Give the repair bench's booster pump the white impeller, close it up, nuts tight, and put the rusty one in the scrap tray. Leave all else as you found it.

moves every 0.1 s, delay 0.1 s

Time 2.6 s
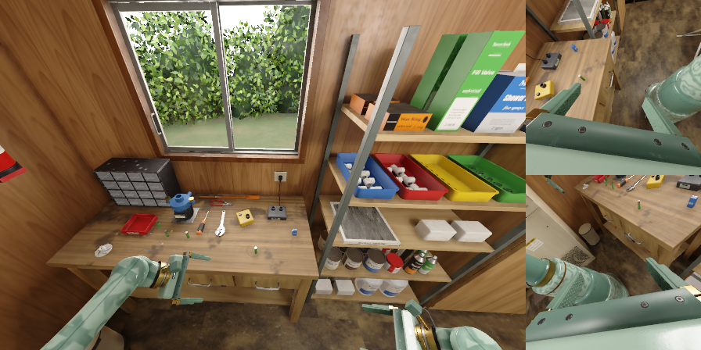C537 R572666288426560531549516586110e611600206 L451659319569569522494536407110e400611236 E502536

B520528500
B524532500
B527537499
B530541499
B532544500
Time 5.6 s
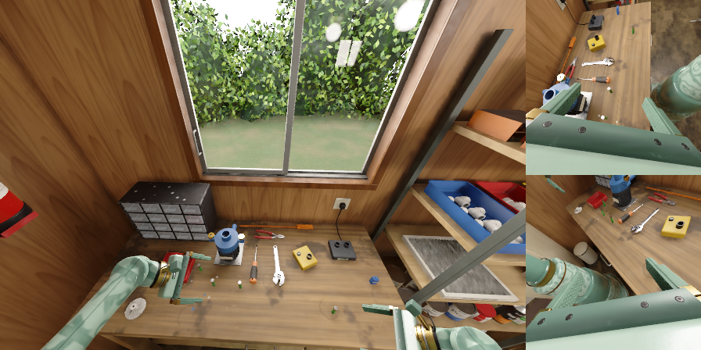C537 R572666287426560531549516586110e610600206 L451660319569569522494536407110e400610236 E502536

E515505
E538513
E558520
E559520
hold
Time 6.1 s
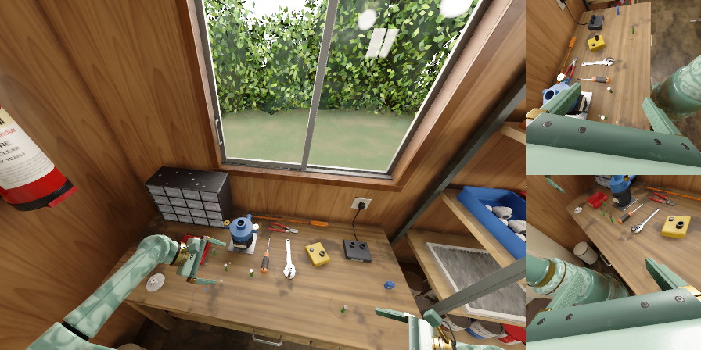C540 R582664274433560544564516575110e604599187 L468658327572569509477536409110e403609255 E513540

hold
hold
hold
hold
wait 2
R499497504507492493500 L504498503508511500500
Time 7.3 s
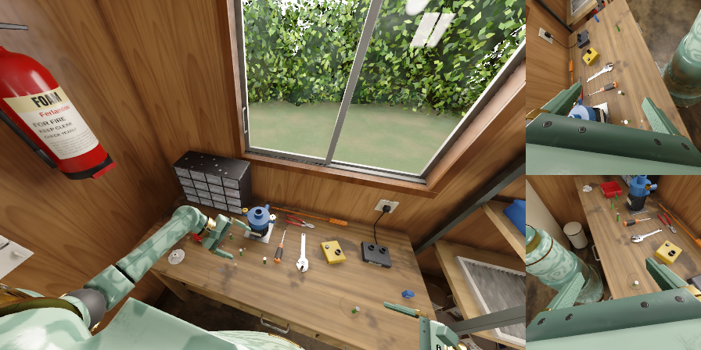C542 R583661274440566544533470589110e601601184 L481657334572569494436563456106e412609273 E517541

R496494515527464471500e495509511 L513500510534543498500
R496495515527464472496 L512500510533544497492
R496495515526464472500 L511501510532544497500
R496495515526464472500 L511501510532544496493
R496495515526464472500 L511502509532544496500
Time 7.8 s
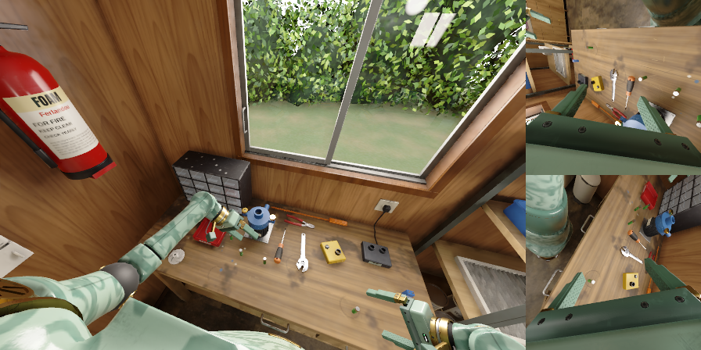C542 R581658282449575542454434560106e599604189 L487658339565574481442564550083e422608285 E517541

R496496514525463472496e496505508 L511501509531545496492
R497496513524463472500e497505508 L510501509530545496500
R497496514524462472500e498503507 L510501510530546495493
R497495514524462472500e500502506 L509503510529547496500
R497494514524462472497 L509502511528547496493
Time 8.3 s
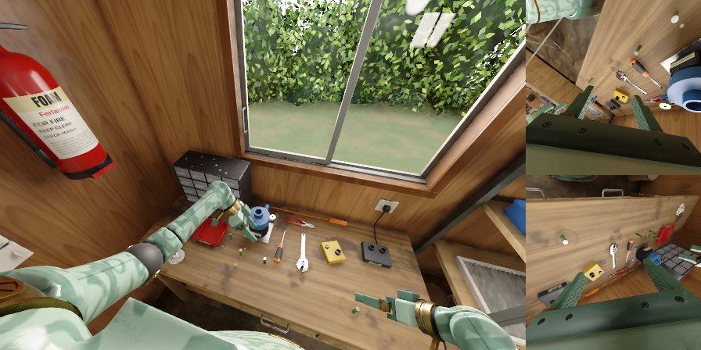C542 R579656290458578546409461484102e598606193 L493659344553581475511523597068e433605295 E517541

R497495514523462471500 L509502510527547496500
R496495514523462470500 L509502511526548497492
R496495514523463470500 L509503511525549498500
R496495514522462470496e505498506 L510502512524550499492
R497495515521462470500e507498508 L509502512522550500500
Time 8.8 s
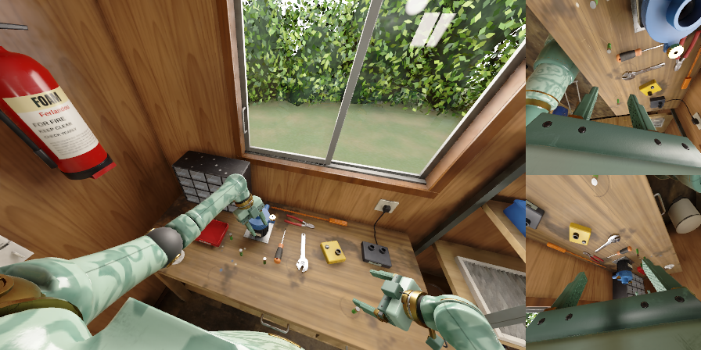C542 R577654298467577554446531422095e601606196 L498660351532592477587481545045e443600302 E517541

R497495515521462469500e509496508 L510502513521551501500
R497495514521463469500e511495508 L510503514520551502500
R496494514521463469496e512494509 L511503515519551503500
R495494515521463468500e513493511 L511504515517550505500
R495495515521463468500e513492513 L511503515515548507500
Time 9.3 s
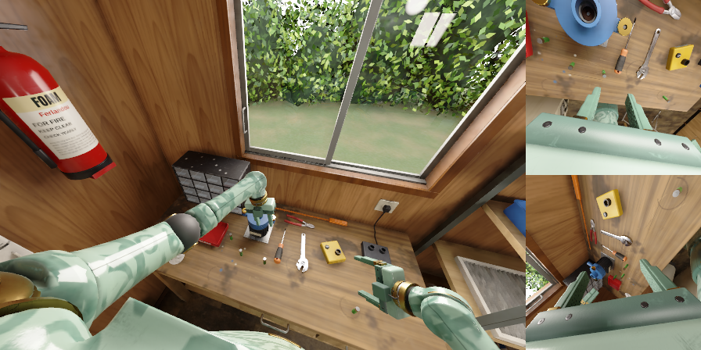C542 R575651305470573561521568430091e606603202 L503662357513598488590484460045e455593307 E517541

R496495515520464468500e514491514 L509503513511539507500
R495494516520463467500e514490516 L507503509508529505500
R494494517520464467500 L503502504505516503500
R494494517520464466500 L500501502502506501500
R493494517519465467500
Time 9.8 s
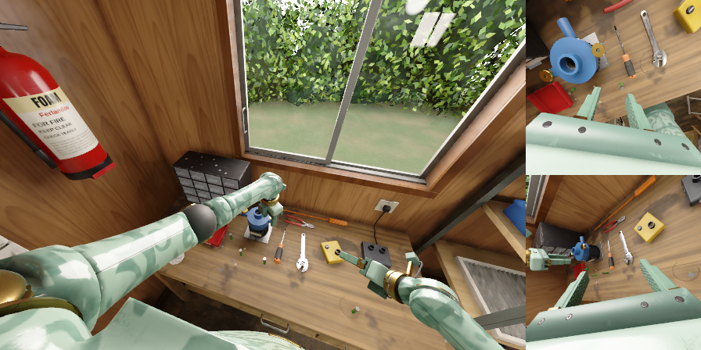C542 R572649314469567568587549492091e613598211 L506664362500600500557500418045e462590308 E517541

R494495517518468469500
R495497514515474475500e512488520
R497499510511481481500e512486518
R499499505506489489500
L500499499
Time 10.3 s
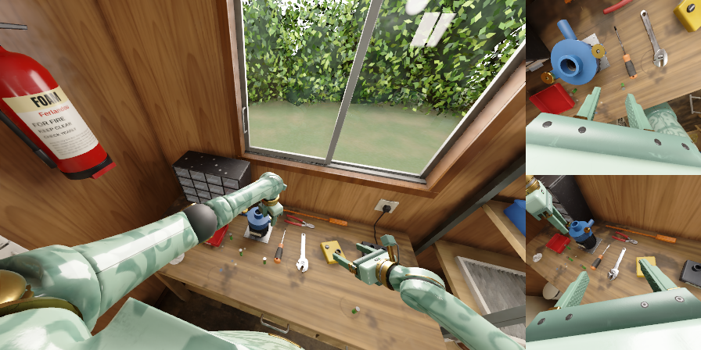C542 R569647321466562571591501542091e619592220 L506664362500600500557500418045e462589308 E517541

hold
hold
hold
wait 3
Re501502500 Le498505500
hold
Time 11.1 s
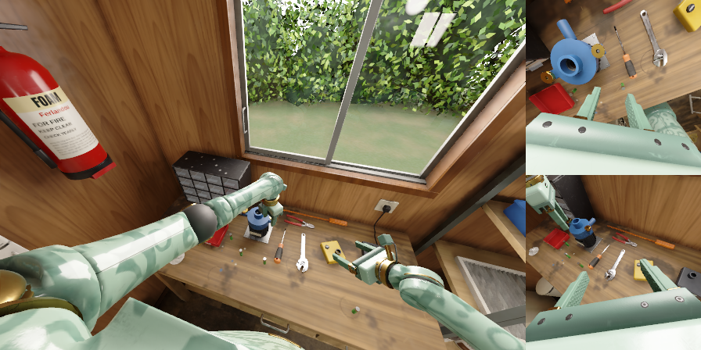C542 R569647321466562570590500543091e619592220 L506663362500600500557500418045e462590308 E517541

R499499500e502504499 Le496508500
Re503505499 L500498500e495509501
Re504506499 Le495511501
Re504506499 Le495511501
Re504507499 Le495512501
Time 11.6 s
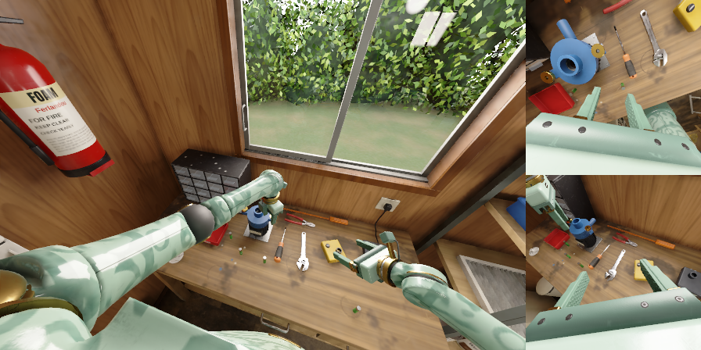C542 R569643321466562570590500543091e621590220 L506659362500600500558500418045e459591309 E517541

R500499499e504508499 Le495513502
Re505509499 Le495514502
Re505510500 Le495515502
Re505510500 Le496516502
Re505511501 Le496516503
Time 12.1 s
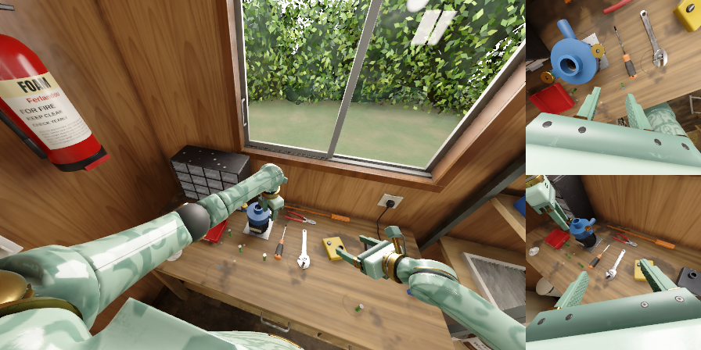C542 R569635321466562570590500543091e623588220 L506652362500600500557500418045e457591309 E517541

Re506512501 Le496517503
R500499500e506512501 Le497518503
Re506512501 Le497518503
Re506512502 Le497517504
Re506513502 Le498517505
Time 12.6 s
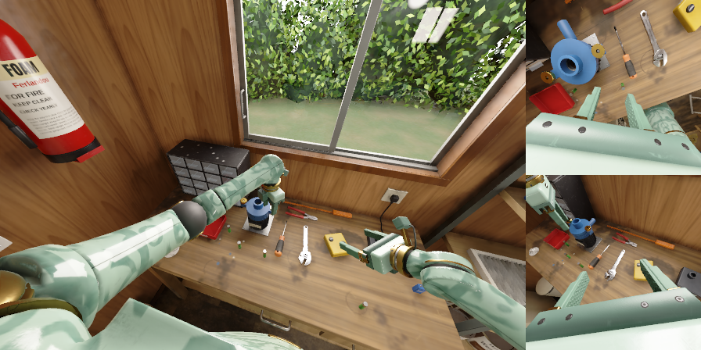C542 R569625320466562570590500543091e626584220 L506641362500600500558500418045e454590311 E517541

Re506513502 L500499500e498517505
R499499500e505513502 Le499517505
Re505512503 Le499516505
Re505512503 Le499515505
Re505512503 Le499515506
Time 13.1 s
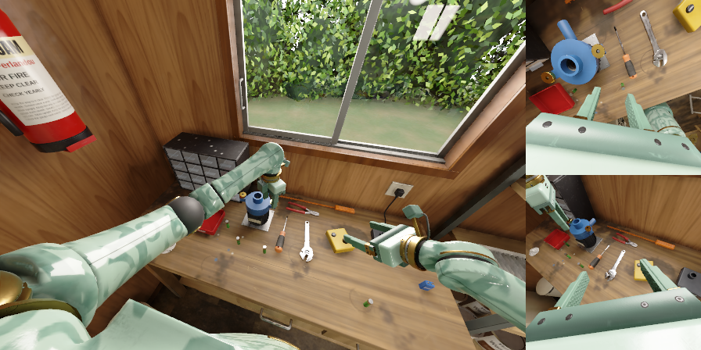C542 R569614320466563570590500543091e628579221 L506630361500600500557500418045e453587313 E517541

Re505512503 Le499514506
Re505512503 Le499514507
R500499500501500500500e505512503 Le498513507
Re505512504 Le498512508
Re504513505 Le498512509
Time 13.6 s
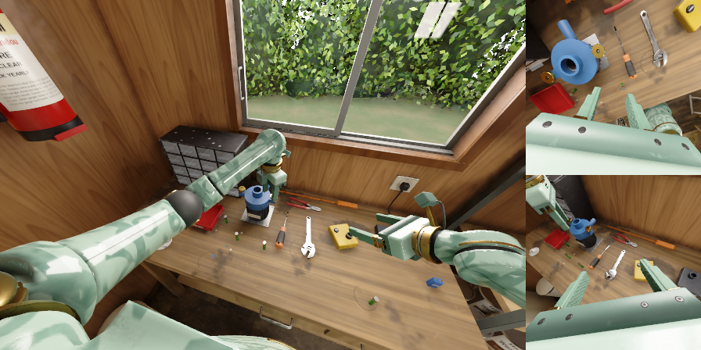C542 R569603319466562571590500543091e630574222 L506619360500600500558500418045e452583315 E517541

Re504514505 Le497511510
Re504513505 Le496509510
Re504512506 Le496508510
Re504513506 Le496507511
Re504513506 L499500500e495506511
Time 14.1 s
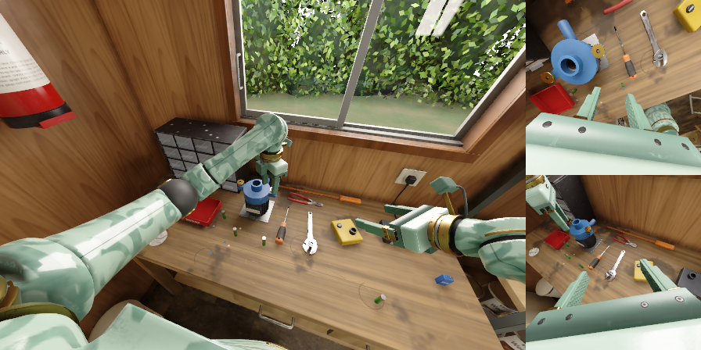C542 R568591317466562571590500543091e632570223 L505607358500600500558500418045e450577319 E517541

Re503513507 Le495505511
Re503512507 Le495504511
Re503513507 Le495503511
Re503513507 L500500499e496503510
Re503511507 Le497503509
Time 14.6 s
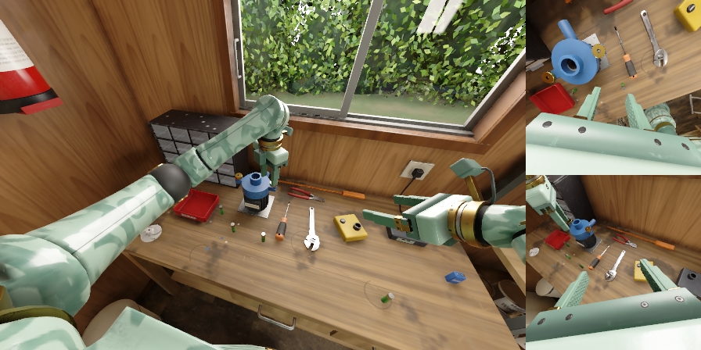C542 R567580315466562571590500544091e633565224 L504596356500600500558500418045e446568322 E517541

Re503510506 Le497503508
Re502508505 Le498502507
Re502507505 Le498501506
Re501506504 Le498501505
R499501499e501506504 L499501500e499502504
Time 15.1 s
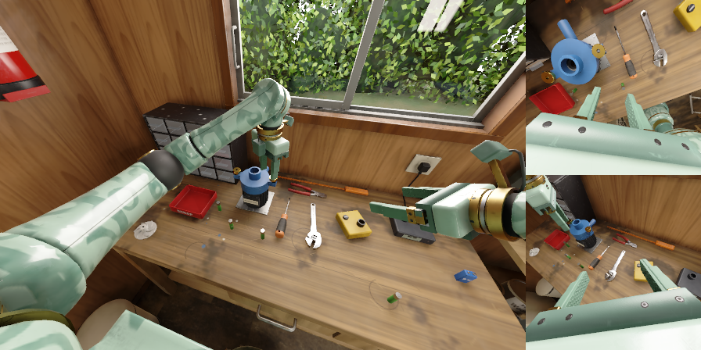C542 R567572313466562571590499544091e634561225 L504588354500600500558500418045e444561324 E517541

Re501505503 Le499501503
hold
R500500500e501503502 Le500501502
hold
hold
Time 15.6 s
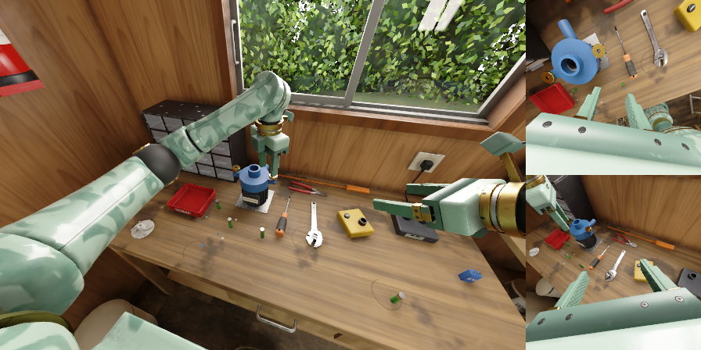C542 R567569312466562571590499544091e634560226 L503585353500600500558500418045e444558324 E517541

hold
hold
L505509513500503500500e511504499
L509519528500507500500e522507498
L512528538500510500500e531508496
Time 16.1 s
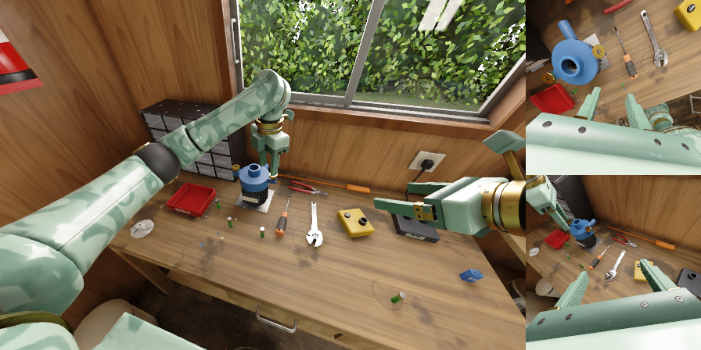C542 R567568312466562571590499544091e634559226 L505587357500600500555500417045e448559324 E517541

L512532539500512500500e534507494
L509532529501511500500
L505530518501508500500
L502524508
L500520503
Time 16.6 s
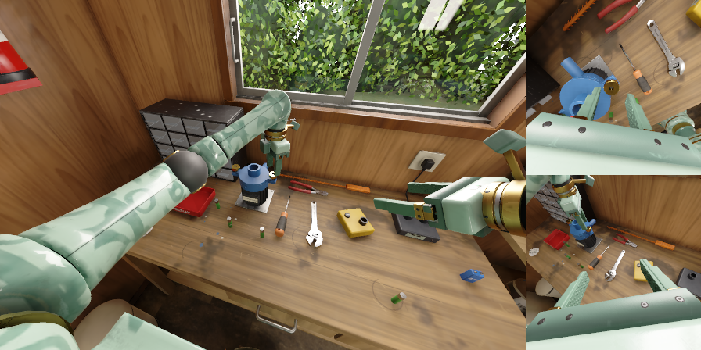C542 R566568312466562571590500544091e634559226 L509602372499600499541499409045e460562321 E517541

L500514500501501499500
L500510500
L500505500
hold
hold
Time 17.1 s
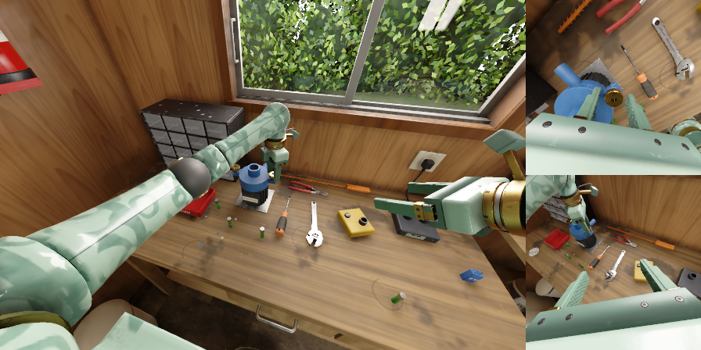C542 R567568312466562571590500544091e634559226 L509608372500600499540499408045e460565320 E517541

L500500499500500500471
hold
L500500500
hold
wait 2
L500500499500496500500
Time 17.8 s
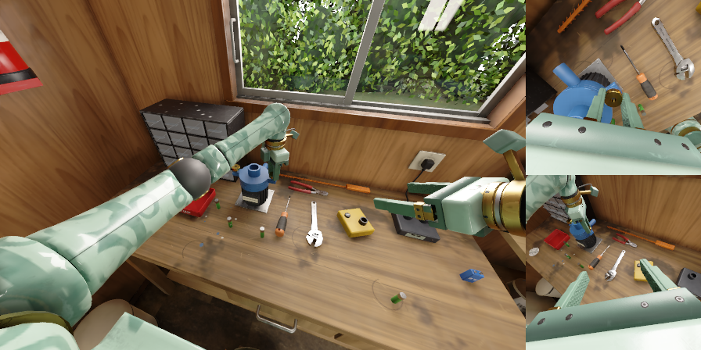C542 R567568312466562571590499544091e634559226 L509608372500600499540499408028e460565320 E517541

L499500499500490500500
L499500499500471500500
L499500499500450501500
L500500499500440501500
L500500498500438501500
